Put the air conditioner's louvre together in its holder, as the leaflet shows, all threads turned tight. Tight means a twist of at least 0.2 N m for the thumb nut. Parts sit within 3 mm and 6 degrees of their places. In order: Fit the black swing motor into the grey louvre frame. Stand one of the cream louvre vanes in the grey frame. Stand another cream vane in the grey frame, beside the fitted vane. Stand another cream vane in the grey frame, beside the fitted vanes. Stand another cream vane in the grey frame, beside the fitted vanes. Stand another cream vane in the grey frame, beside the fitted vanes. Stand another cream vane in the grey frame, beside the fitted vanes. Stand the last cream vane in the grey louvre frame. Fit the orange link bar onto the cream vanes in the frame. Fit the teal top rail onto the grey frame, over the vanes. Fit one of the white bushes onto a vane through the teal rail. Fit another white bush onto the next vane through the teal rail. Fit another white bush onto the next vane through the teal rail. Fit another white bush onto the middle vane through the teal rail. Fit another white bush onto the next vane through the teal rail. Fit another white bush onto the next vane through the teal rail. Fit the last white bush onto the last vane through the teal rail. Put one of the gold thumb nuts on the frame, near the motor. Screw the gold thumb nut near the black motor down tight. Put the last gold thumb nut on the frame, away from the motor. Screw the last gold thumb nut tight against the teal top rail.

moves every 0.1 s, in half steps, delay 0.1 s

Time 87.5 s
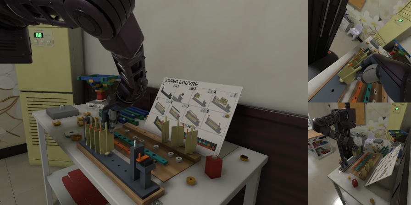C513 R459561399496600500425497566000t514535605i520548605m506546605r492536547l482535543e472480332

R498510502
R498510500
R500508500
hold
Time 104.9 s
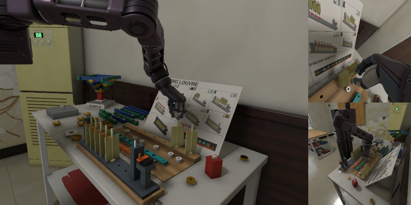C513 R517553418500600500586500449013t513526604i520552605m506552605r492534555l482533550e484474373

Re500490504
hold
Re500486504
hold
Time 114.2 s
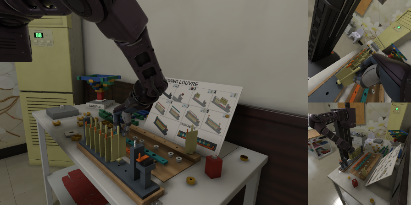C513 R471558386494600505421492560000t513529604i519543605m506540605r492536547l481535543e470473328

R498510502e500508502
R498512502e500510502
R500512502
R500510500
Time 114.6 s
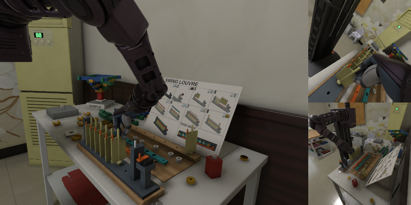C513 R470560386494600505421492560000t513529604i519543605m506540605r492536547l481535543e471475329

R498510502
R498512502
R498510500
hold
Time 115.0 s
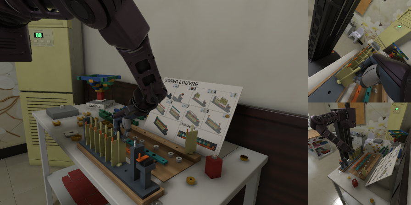C513 R471563386494600505421492560000t513529604i519543605m506540605r492536547l481535543e471476330

R498500502
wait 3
R498500500
hold
Rt499513496
Rt500506498i500498499m499497498
Rt500499500i500501500m500501500
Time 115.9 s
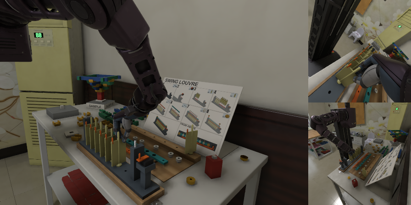C513 R471563386494600505421492560000t513529604i520543605m506540605r492536547l481535543e471476330

Rt500497500i500503500m500503500
Rt500496500i500504500m500504500
Rt499495500i501508500m501512500r500499502l500500501
Rt499497500i500507500m500510500r500498505l501498504
Rt499501500m499507500r500500504l500499503
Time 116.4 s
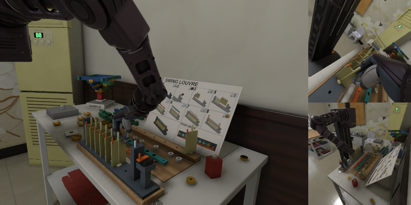C513 R471563386494600505421492560009t513525604i520547605m507545605r492536547l481535543e471476330

Rt500503501r500499502l501499505
Rm499500501r500500502
Rl501499503
Rt500501500
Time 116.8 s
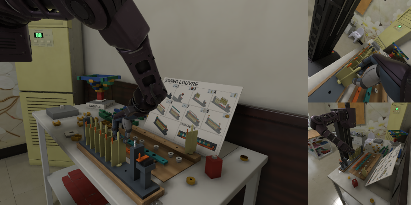C513 R471563386494600505421492560014t513526605i520552605m506552605r492534551l482533548e471476330

Rr500500502l500500501
R498494502l500500501
R498488502
R498480500r500500501
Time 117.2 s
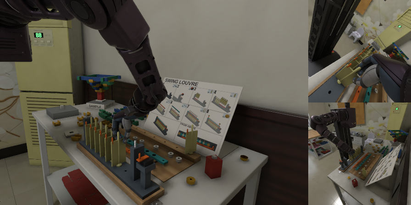C513 R471563386494600505421492560013t513527605i520552605m505552605r492534554l482533550e471476330

R500474500r500500501
R508466504500502500500
R521458511498508500500
R551462521496520500500
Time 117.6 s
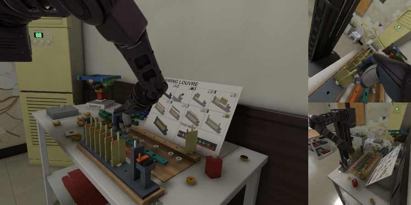C513 R471558386494600505421492561013t513527605i520552605m505552605r492534555l482533550e470474328

R584474533496534498500
R606486542496542498500
R616492545496546498500
R618494545496548498500e531504554
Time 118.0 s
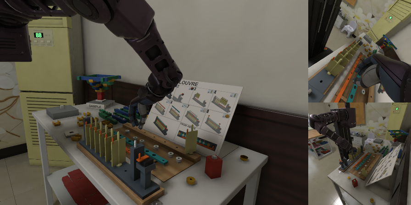C513 R486552391496600503434495575013t513527605i520552605m505552605r492534555l482533550e472474331

R618494545496548498500e532504562
R618492545496548496500e530506566
R618492545496548496500e526516570
R614496543496546494500e522524571
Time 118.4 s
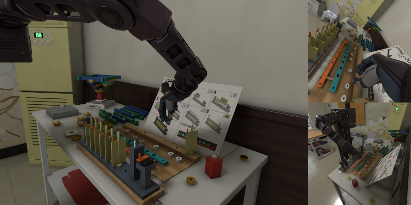C513 R509551400497600502461497592013t513527605i520552605m505552605r492534555l482533550e478475342

R606500540496542496500e518538577
R580504533498534496500e512538565
R551510521498522496500e505532548
R523512509
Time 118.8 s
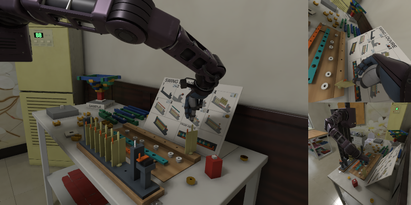C513 R530551408499600500488500599013t513527605i520552605m505552605r492534555l482533550e482481357

R506510502500504498500
R498506500
hold
hold
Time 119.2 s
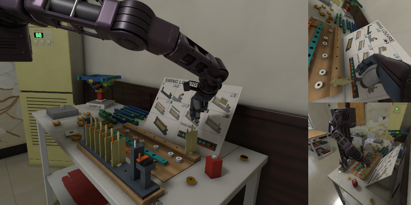C513 R533553409500600500493500600013t513527605i520552605m505552605r492534555l482533550e482483361

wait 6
R496498500
hold
hold
R496498500
hold
hold
R498520500t500497500i500503501m500503500
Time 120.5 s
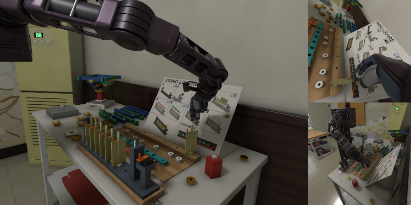C513 R533553409500600500493500600013t513527605i520552605m505552605r492534555l482533550e482483360

R498542500
R498558502498500500500
R498554502i500501500
R498536500
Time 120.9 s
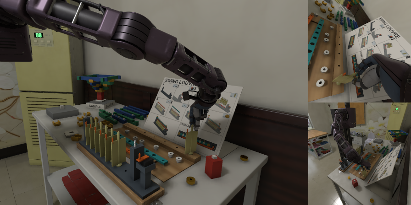C513 R533561409500600500493500600018t513524605i520555606m506555606r492534555l482533550e481488364

R496514500
hold
hold
hold
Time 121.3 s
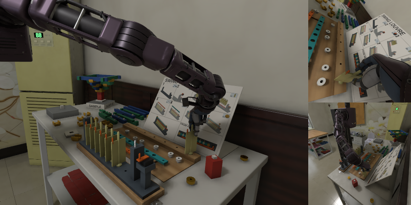C513 R533565409500600499493501600018t513524605i520555606m506555606r492534555l482533550e480492368

R498498498t500506500i500494500m500494500
R498498496
R498498494t500506500i500494500m500494500
R498496494t500505500i500493500m500494500
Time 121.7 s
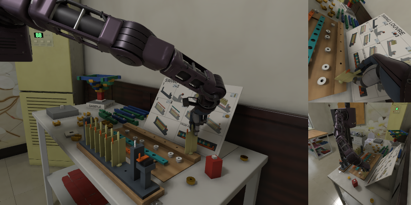C513 R533565408500600499493501600009t513529605i520550606m506550606r492534555l482533550e480492368

R498496494t500505500i500494500m500494500
R496498496t500505499i500494499m500494499
R496498498t500503499i500497499m500498499
Rt501509497i499495498m499496498r500500499l500500499
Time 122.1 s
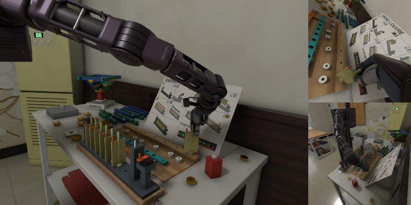C513 R534564407500600500493500600001t513531605i520545606m506545606r492534555l482533550e480492368

Rt501515494i498493497m499494496r500500498l500500498
Rt502517493m499493496l501500498
R496494500i498492497m499492496r500500498l501500498
R496488500r500500498l501500498
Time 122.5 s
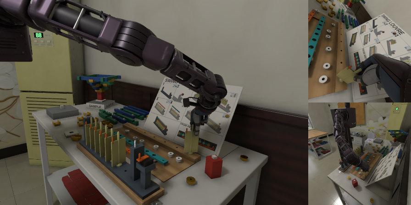C513 R534564407500600499493501600000t513533604i520544606m505545605r492534553l483533548e480492368

R498478500t502515494r500500498l500500498
R498472500r500500498l500500498
R496468500
R496466500m500493496r500500498l500500498
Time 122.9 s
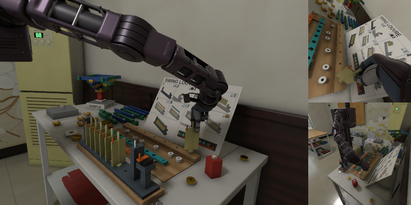C513 R534561407500600499493501600000t513533604i520544606m504545605r492534551l483533546e481490365

R496470500
R498476500r499500498l500501498
R496486502
hold
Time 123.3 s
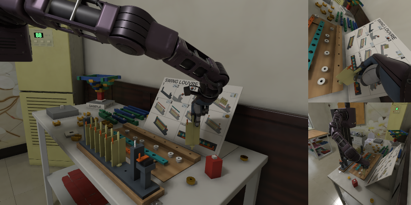C513 R534555407500600499493501600000t513533604i520544606m505545605r492534549l482533544e481486361

Rr500501499l500501499
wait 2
B496501500
B484504500
Rr500501499 B469508500
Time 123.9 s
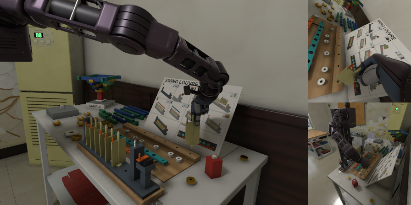C513 R533555407500600499493501600000t513533604i520544606m505545605r492535548l482535543e481486360

B456511501
B450512501
B452512501
B462510500
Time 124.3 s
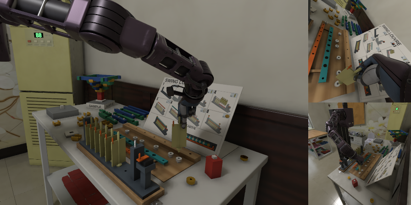C513 R518555398500600500493501600000t513533604i520544606m505545605r492536547l482535543e466485351

B477506500
hold
hold
hold
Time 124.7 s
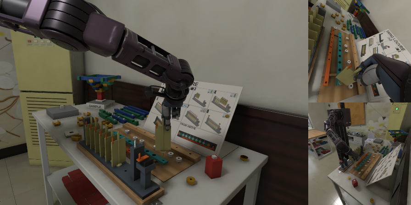C513 R506555393501600500493500600000t513533604i520544606m505545605r492536547l482535543e455486347

hold
hold
hold
hold
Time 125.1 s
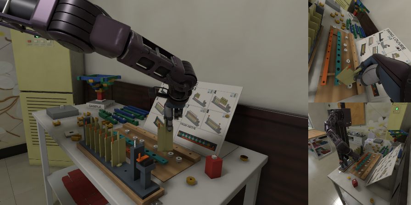C513 R508555394500600499493501600000t513533604i520544606m505545605r492536547l482535543e456486347

hold
R481498491500488500500
R457496479500474500500
R426494464500456500500
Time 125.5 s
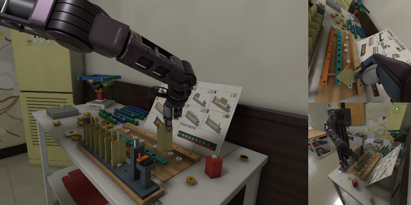C513 R507555393500600499491501600000t513533604i520544606m505545605r492536547l482535543e456485346

R401494450500440500500
R387494443500430500500
R389496443502430502500e480478437
R414500457502444502500
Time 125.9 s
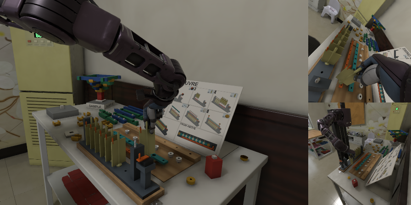C513 R490554384501600499456501590000t513533604i520544606m505545605r492536547l482535543e453482332

R442502473500462502500t501515494i497491496
R471506488
R488508495500494502500
R496506500500498502500
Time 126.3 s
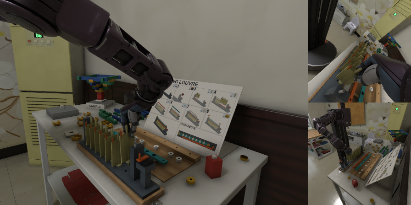C513 R478555378501600500433500574000t512533604i519544606m505545605r492536547l482535543e451480326

hold
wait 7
R498500502
hold
hold
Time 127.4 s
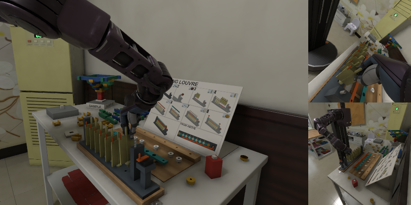C513 R478556378500600500432500573000t512533604i519544605m505545605r492536547l482535543e451480327

hold
R498498500502502502500
R498498498504504508500
R496502498505506510500
R496506500
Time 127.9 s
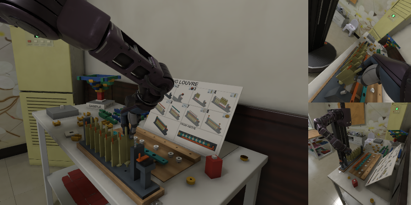C513 R478556378496600502433496574000t512533604i519544605m505545605r492536547l482535543e451481327

R496508502
R498510502
R498512502
R498512500
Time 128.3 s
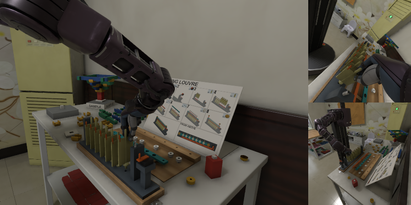C513 R477558378494600503434494575000t512533604i519544605m505545605r492536547l482535543e451482328

R498510500
R498510500
R498510502
R498498502
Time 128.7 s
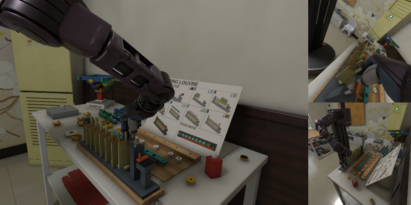C513 R477560378495600503434494575000t512533604i519544605m505544605r492536547l482535543e451483329

R498498500i499492497
hold
hold
hold
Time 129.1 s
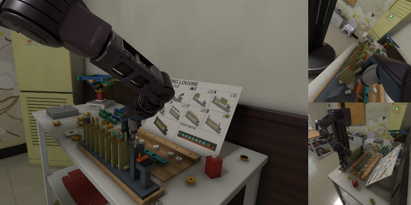C513 R477560377495600503434494575000t512533604i520544606m505545605r492536547l482535543e451484329

hold
R498496502
R498486500
R498474500
R498474500
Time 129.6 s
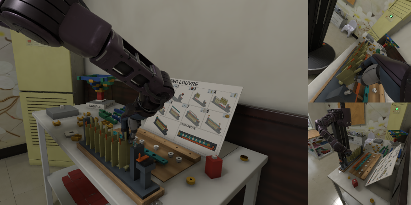C513 R477559378495600503434494575000t512533604i520544606m505545605r492536547l482535543e451483328

R498484500
R498494502
hold
R498498502
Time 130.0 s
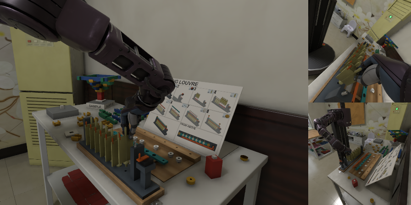C513 R477556377495600503434494575000t512533604i520544606m505545605r492536547l482535543e451482327

hold
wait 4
R496500500500500502500
R496502500500502504500
R496506502
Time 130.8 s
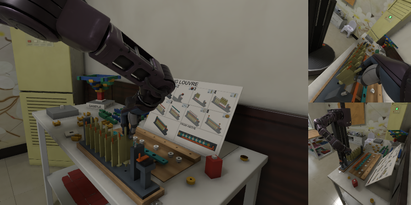C513 R477556377494600503434494575000t512533604i520544606m505545605r492536547l482535543e451482327

R498508502498500500500
R498510502
R498510500
R498512500
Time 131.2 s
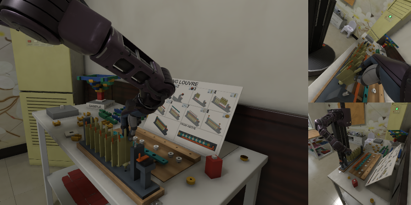C513 R477558378493600502435494575000t512533604i520544606m505545605r492536547l482535543e451483328

R498512500
R498512500t503516494m500493497
R498510502
R498510502
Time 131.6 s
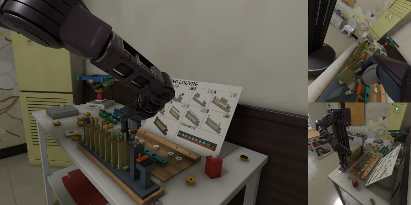C513 R477560377493600502435494576000t512533604i520544606m505545605r492536547l482535543e451484329

R498510502
R498512500
R496510500
hold
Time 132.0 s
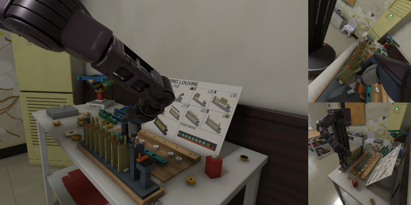C513 R477563377493600502435494576000t513533604i520544606m506545606r492536547l482535543e451485330

hold
R498500500
hold
Rt502512496i499493498m499495498
Rt501504499i500498499m500498499
Rt500499500i500501500m500501500
Rt500497500i500503500m500503500
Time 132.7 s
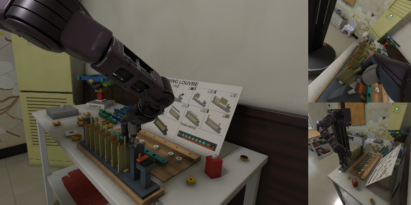C513 R477563378493600502435494575000t513532605i520544606m506545606r492536547l482535543e451486330

Rt500495500i500505500m500505500
Rt500494499i499508499m500507499r500500503l500500502
Rt500497500i499506500m500505500r500499503l500499503
Ri500503500r500498506l500498505
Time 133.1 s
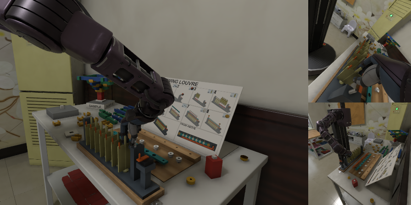C513 R477563377493600502435494575009t513528604i520549606m506550605r492536547l482535543e451486330

Rr500500504l500499503
Rr500500503
Rr500500502l501500501
Rl501500501
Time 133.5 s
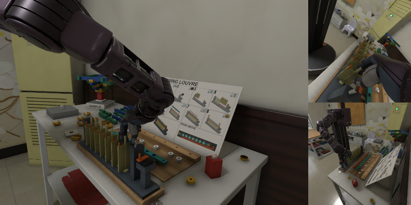C513 R477563377493600502435494575014t513526605i520552606m506553606r492534553l482533547e451486330

Rr500500502l500500501
R498492502l500500501
R498486502r500500501l500500502
R498478500
R498472502500502500500
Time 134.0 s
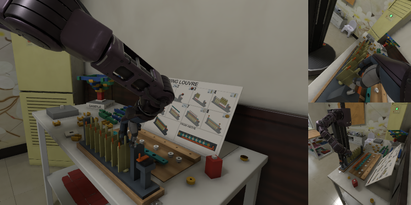C513 R477562378493600502435494575013t513526605i520552606m506553606r492534555l482533549e451485330

R495464512498514500500
R492464528496532502500
R487482549492558502500
R484502567488580501500e495482482
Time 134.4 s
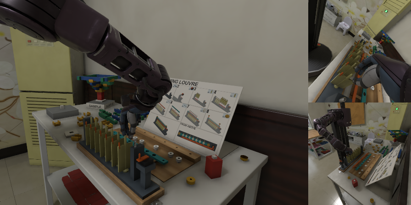C513 R476556381493600501446495584013t513526605i520552606m506553606r492534555l482533550e450482326

R484514569488586501500e500484494
R486518565488580499500e506484506
R487518559490572499500e511486519
R487518553492562498500e516484529
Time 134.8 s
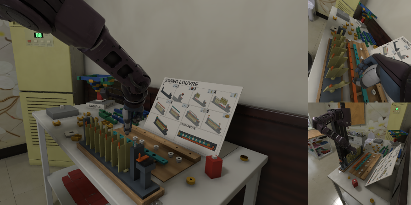C513 R474559394492600496498504600013t513526605i520552606m506553606r492534555l482533550e450478325

R487518545494552500500e516490533
R488518541492548500500e512504531
R488522541492550500500e506528528
R487536551490560495500e500560532
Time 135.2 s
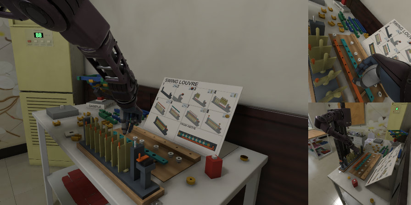C513 R472562402490599494533509594013t513526605i520552606m506553606r492534555l482533550e453477331

R489550557488570493500
R491552552490564493500
R494544538494546496500
R497530520498524498500
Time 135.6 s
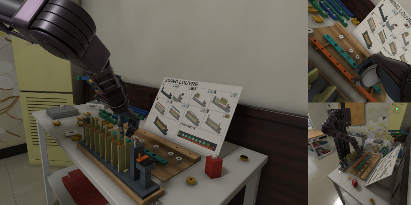C513 R470571412490599491568514572013t513526605i520552606m506553606r492534555l482533550e453489340

R498518506498510498500
R498508500
hold
hold
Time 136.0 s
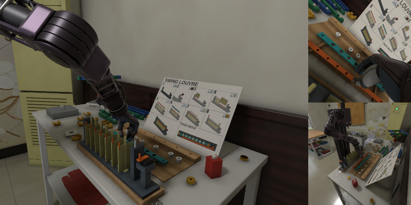C513 R469575414490599491573514567013t513526605i520552606m506553606r492534555l482533550e453493344

hold
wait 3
R500522500t500496500i500504500m499503500
R500542500502500500500
R500556502m500503500
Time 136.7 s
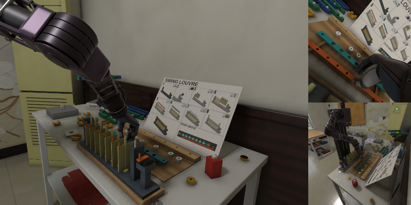C513 R470578414490599491573514567017t513525605i520554606m505554606r492534555l482533550e453494344

R498552502
R498534502
hold
hold
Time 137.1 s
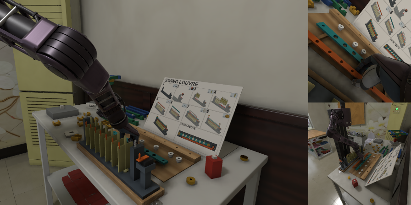C513 R470586414490599491573513567021t513523605i520556606m506556606r492534555l482533550e451500347

hold
Rt500506500i500494500m500494500
R498500500
Rt500506500i500493500m500494500
Ri500493500m500494500
